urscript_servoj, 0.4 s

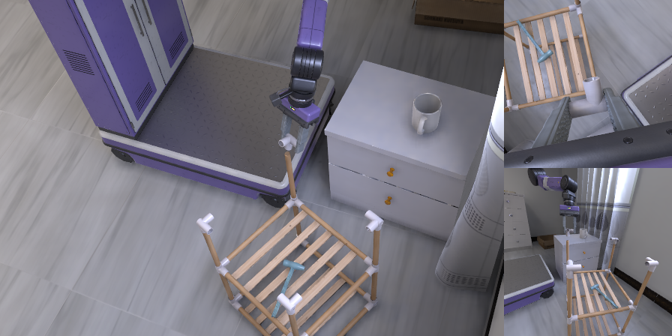R joints 130 -20 -54 97 -28 -71 40, 466 -329 581, -12 -29 -95, -92 40 0, 45. Torso joints 442. Camera 959 -1265 2018, -32 47 -82, 91 39 -13
servoj([2.2618, -0.3546, -0.9450, 1.6903, -0.4868, -1.2333, 0.7030])
rq_move(150)
set_torso([0.442])

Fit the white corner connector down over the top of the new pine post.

servoj([2.2487, -0.3663, -0.9332, 1.6925, -0.5178, -1.2040, 0.7161])
rq_move(172)
